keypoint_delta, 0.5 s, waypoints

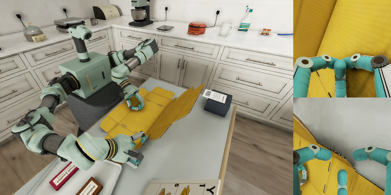R -30 497 282, 56 70 45, -57 71 -40, 40, tips 0 -28 133, 24 14 132, -24 14 133. L -28 531 534, 57 59 -57, -82 38 -43, 0, tips 0 5 131, 5 -7 133, 8 1 121. Base. Camera 555, 0 64 76, 100 1 0

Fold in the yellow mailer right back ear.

R505515535489507505507499492t500500500i500500500m500500500 L501512498501502501508498505t500502500i495504496m491496510 B500500500
